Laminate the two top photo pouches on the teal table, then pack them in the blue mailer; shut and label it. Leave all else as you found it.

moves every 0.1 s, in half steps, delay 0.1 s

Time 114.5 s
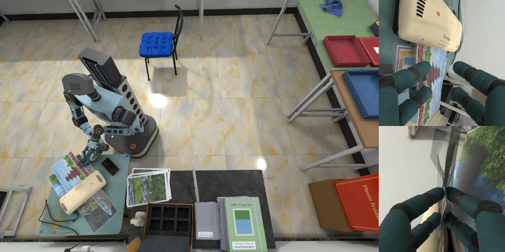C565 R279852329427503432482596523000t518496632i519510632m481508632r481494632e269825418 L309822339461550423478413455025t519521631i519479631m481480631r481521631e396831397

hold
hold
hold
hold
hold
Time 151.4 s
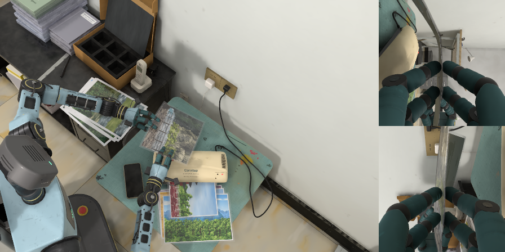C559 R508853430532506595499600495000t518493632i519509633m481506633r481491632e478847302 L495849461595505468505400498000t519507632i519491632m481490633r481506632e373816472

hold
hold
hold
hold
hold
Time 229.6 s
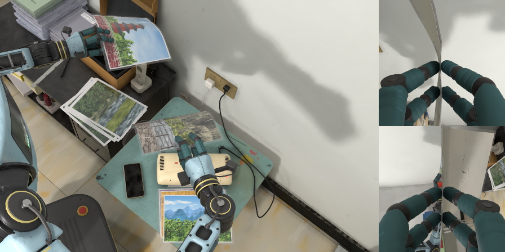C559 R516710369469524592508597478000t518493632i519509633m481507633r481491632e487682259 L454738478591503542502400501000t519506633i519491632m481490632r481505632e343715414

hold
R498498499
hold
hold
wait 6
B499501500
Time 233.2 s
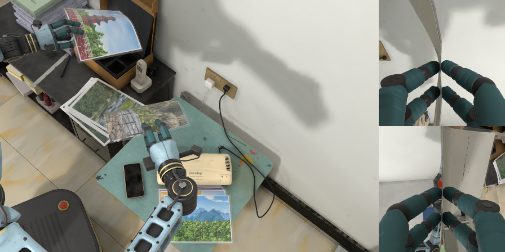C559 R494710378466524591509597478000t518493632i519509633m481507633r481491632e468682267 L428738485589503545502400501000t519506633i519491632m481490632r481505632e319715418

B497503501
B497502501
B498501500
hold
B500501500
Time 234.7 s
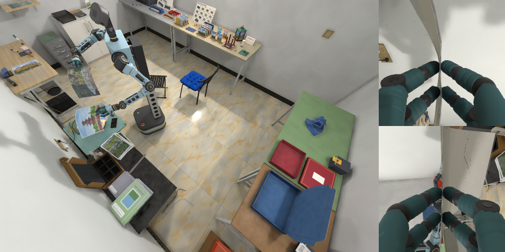C559 R239722529535524409491597522000t518493632i519509633m481507633r481491632e264694640 L306750423411503454498400499000t519506633i519491632m481490632r481505632e415727491

B493506502
B492506502
B492506502
B492507502
B492507502
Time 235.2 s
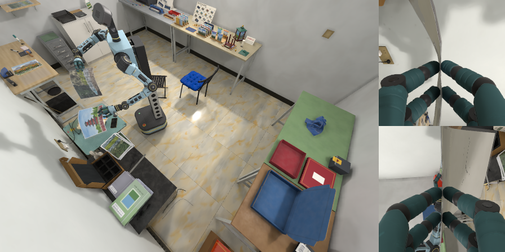C559 R245722527536524410491597522000t518493632i519509633m481507633r481491632e269694638 L313750422412503453498400499000t519506633i519491632m481490632r481505632e420727491

B492507502
B492506502
B492506502
B492507502
B492507502
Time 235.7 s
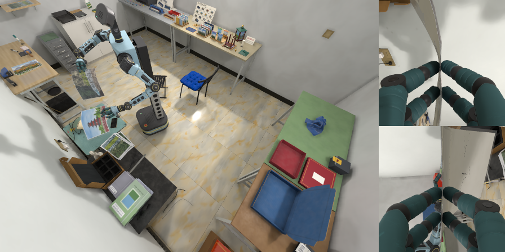C559 R251722525537524410491597522000t518493632i519509633m481507633r481491632e274694636 L319750420412503453498400499000t519506633i519491632m481490632r481505632e426727490

B493506502
B493505502
B493505502
B494505502
B495505501
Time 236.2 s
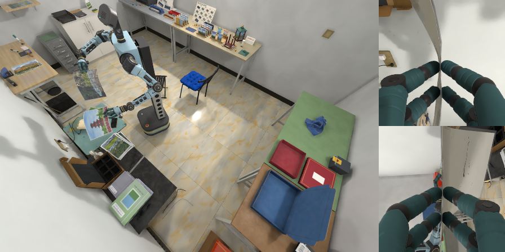C559 R256722523537524410490597522000t518493632i519509633m481507633r481491632e278694635 L325750419412503452498400499000t519506633i519491632m481490632r481505632e432727490

B495504501
B496503501
B497503501
B497502501
B498501501
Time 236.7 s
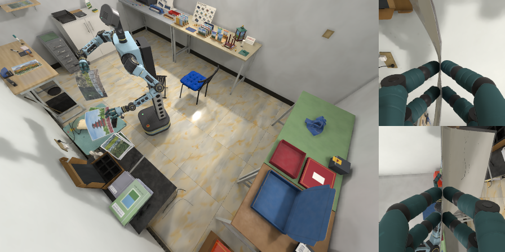C559 R258722522538524410490597522000t518493632i519509633m481507633r481491632e280694634 L328750418413503452498400499000t519506633i519491632m481490632r481505632e435727489

B499501500
hold
hold
B499501501
B498502501
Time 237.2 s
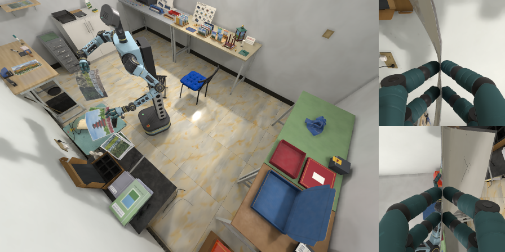C559 R259722522538524410490597522000t518493632i519509633m481507633r481491632e281694633 L329750418413503451498400499000t519506633i519491632m481490632r481505632e435727489

B497503501
B496503501
B495503501
B495504501
B494505502
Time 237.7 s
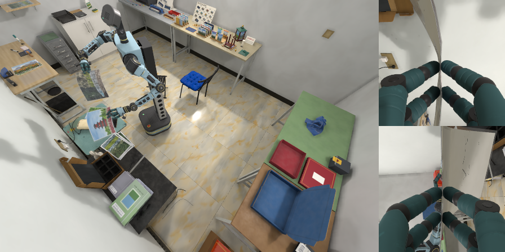C559 R262722521538524411490597522000t518493632i519509633m481507633r481491632e283694633 L332750417413503451498400499000t519506633i519491632m481490632r481505632e438727489

B494505502
B493505502
B493506502
B493506502
B492506502
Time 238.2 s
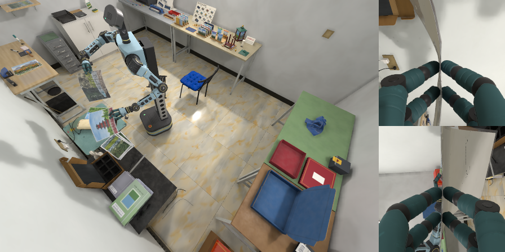C559 R267722520539524411490597522000t518493632i519509633m481507633r481491632e287694631 L338750416413503450498400499000t519506633i519491632m481490632r481505632e443727489

B492507502
B492507502
B492507502
B492507502
B492507502
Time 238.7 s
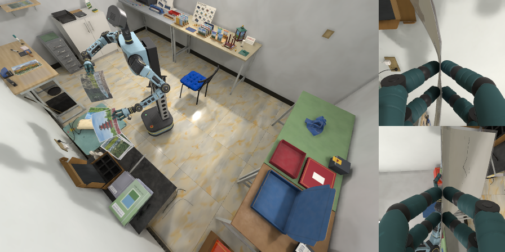C559 R273722517539524411490597522000t518493632i519509633m481507633r481491632e292694629 L345750414414503450498400499000t519506633i519491632m481490632r481505632e450727488

B492506502
B492506502
B493506502
B493505502
B494505502
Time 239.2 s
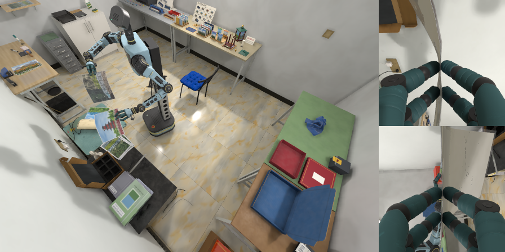C559 R278722516540524412490597522000t518493632i519509633m481507633r481491632e297694628 L351750413414503449498400499000t519506633i519491632m481490632r481505632e455727488

B494505502
B495504501
B496504501
B496503501
B497502501
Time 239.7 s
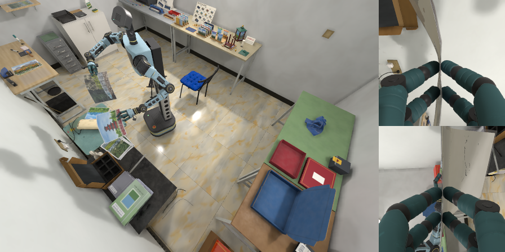C559 R282722515541524412490597522000t518493632i519509633m481507633r481491632e300694627 L355750413414503449498400499000t519506633i519491632m481490632r481505632e459727487

B498502501
hold
hold
B499500500
B498501500
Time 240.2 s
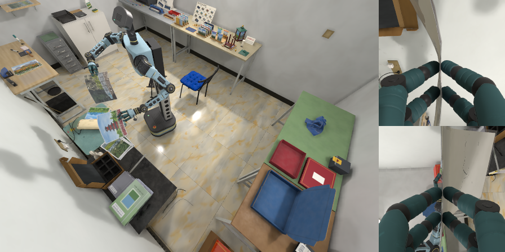C559 R283722514541524412490597522000t518493632i519509633m481507633r481491632e301694626 L356750412414503449498400498000t519506633i519491632m481490632r481505632e460727487

R503498503 B498502500
B498502500
B497503501
B496503501
B495504501
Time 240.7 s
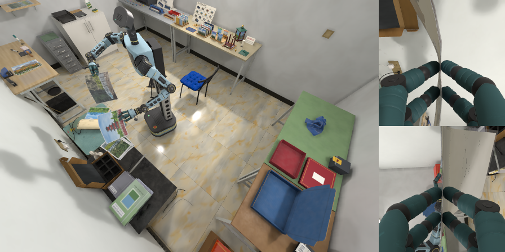C559 R285722514541524412490597521000t518493632i519509633m481507633r481491632e303694626 L358750412414503448498400499000t519506633i519491632m481490632r481505632e462727487

B494505502
B494505502
B494505502
B493506502
B492506502
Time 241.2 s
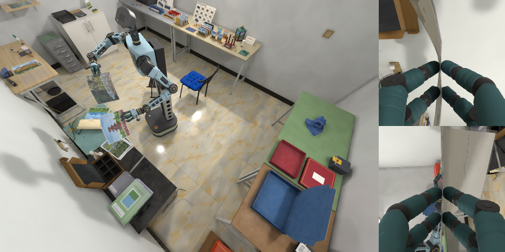C559 R290722512542524412489597521000t518493632i519509633m481507633r481491632e306694625 L364750411415503448498400499000t519506633i519491632m481490632r481505632e467727487

B492506502
B492506502
B492507502
B492507502
B492507502
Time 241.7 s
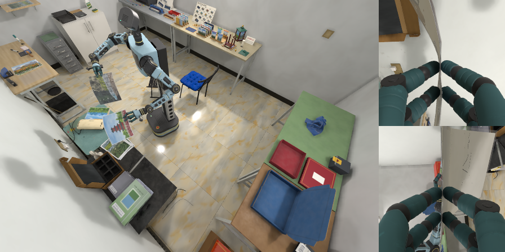C559 R296722511542524413489597521000t518493632i519509633m481507633r481491632e311694623 L371750410415503447498400499000t519506633i519491632m481490632r481505632e473727487

B492506502
B492506502
B492506502
B493507502
B493506502
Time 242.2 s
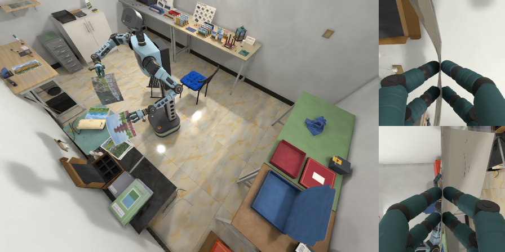C559 R301722509543524413489597521000t518493632i519509633m481507633r481491632e316694622 L377750409416503446498400499000t519506633i519491632m481490632r481505632e479727486

B493505502
B494505502
B495505502
B495504501
B496503501
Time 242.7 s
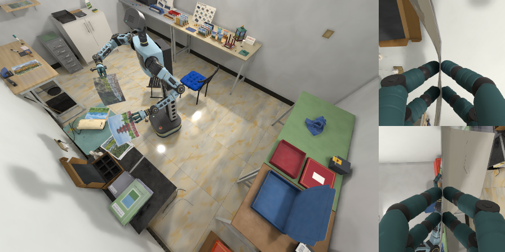C559 R306722508543524413489597521000t518493632i519509633m481507633r481491632e320694620 L382750408416503446498400498000t519506633i519491632m481490632r481505632e484727486

B497503501
B497502501
B498501500
hold
B500501500
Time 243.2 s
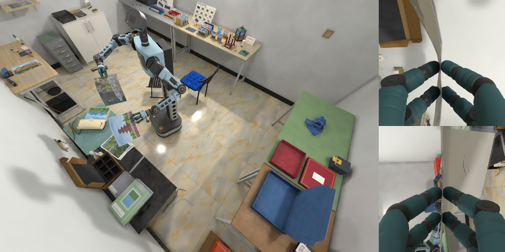C559 R307722508544524413489597521000t518493632i519509633m481507633r481491632e321694620 L384750408416503446498400498000t519506633i519491632m481490632r481505632e485727486

B499501501
B499501501
hold
B500501500
B500502502
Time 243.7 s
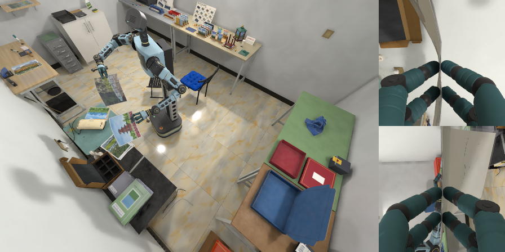C559 R308722507544524413489597521000t518493632i519509633m481507633r481491632e322694620 L385750408416503446498400498000t519506633i519491632m481490632r481505632e486727486

B501503503
B502504504
B502505506
B502506507
B503507507
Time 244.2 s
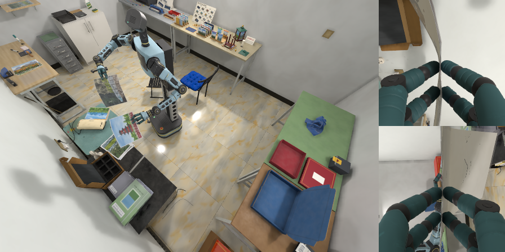C559 R309722502545524414489597521000t518493632i519509633m481507633r481491632e321694615 L388750404417503444498400498000t519506633i519491632m481490632r481505632e488727485

B503507508
B503508509
B504509510
B504509511
B504509511
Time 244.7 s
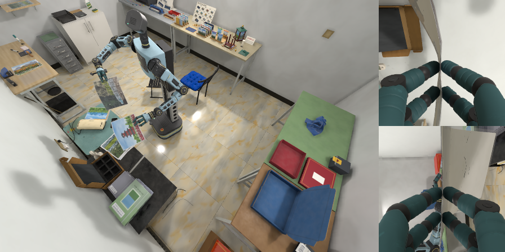C559 R312722494548524416488597520000t518493632i519509633m481507633r481491632e319694607 L394750398419503441498400498000t519506633i519491632m481490632r481505632e490727482

B504509511
B504510511
B504510511
B504509511
B504509510
